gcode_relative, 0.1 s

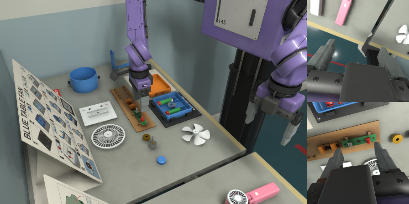R 513 -94 86, 0 0 -100, 26 96 0, 68. L 410 334 207, 0 0 -100, 0 -100 0, 94. Base. Camera 950 517 668, -50 -61 -61, -77 63 0

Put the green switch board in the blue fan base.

G4 P0
